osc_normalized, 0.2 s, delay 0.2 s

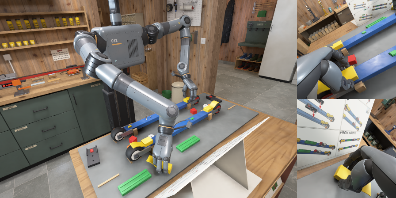R 655 -165 34, 0 0 -100, 51 -86 0, 29, tips 17 21 124, 25 67 125, 6 67 125, -13 40 66. L 364 296 75, 1 -20 -98, -100 0 -1, 27, tips 16 -23 123, 25 -67 124, 6 -67 124, -14 -43 56. Base. Camera 1001 -462 576, -74 50 -45, 59 81 -6

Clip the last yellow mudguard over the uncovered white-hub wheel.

[-0.029, 0.001, 0.177, -0.012, -0.004, 0.028, 0.74, 0.000, 0.007, -0.002, -0.006, -0.012, -0.007, 0.000, -0.007, -0.007, 0.000, 0.000, -0.016, 0.001, 0.005, 0.044, 0.000, 0.000, 0.000, 0.74, 0.000, 0.000, 0.000, 0.000, 0.000, 0.000, 0.000, 0.000, 0.000, 0.000, 0.000, 0.000, 0.000, 0.000, 0.000]
